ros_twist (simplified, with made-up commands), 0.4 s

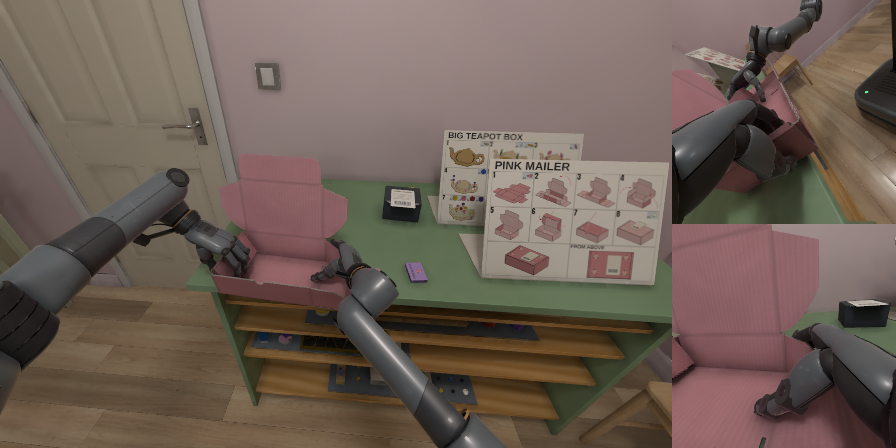R 676 12 824, 41 63 -66, 91 -31 27, 78, tips 27 0 124, 28 96 124, 6 93 125, -16 88 121. L 643 255 834, -1 -8 -100, 17 98 -8, 32, tips 17 -31 123, 27 -79 125, 6 -80 125, -15 -79 121. Base. Camera 136 -3 1321, 82 -2 -57, -3 -100 0

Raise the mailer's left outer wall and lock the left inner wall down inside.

right_twist: {linear: {x: 0.000, y: 0.000, z: 0.000}, angular: {x: 0.00, y: 0.00, z: 0.00}}
right_gripper: {position: 0.079}
right_thumb: {thumb_x: 0.000, thumb_y: 0.000, thumb_z: 0.000}
right_index: {index_x: 0.000, index_y: 0.000, index_z: 0.000}
right_middle: {middle_x: 0.000, middle_y: 0.000, middle_z: 0.000}
right_ring: {ring_x: 0.000, ring_y: 0.000, ring_z: 0.000}
left_twist: {linear: {x: 0.001, y: 0.008, z: 0.001}, angular: {x: -0.12, y: 0.02, z: 0.00}}
left_gripper: {position: 0.006}
left_thumb: {thumb_x: 0.007, thumb_y: -0.063, thumb_z: -0.025}
left_index: {index_x: -0.001, index_y: 0.039, index_z: -0.009}
left_middle: {middle_x: 0.000, middle_y: 0.023, middle_z: -0.004}
left_ring: {ring_x: 0.000, ring_y: 0.013, ring_z: -0.003}
cmd_vel: {linear: {x: 0.000, y: 0.000}, angular: {z: 0.000}}
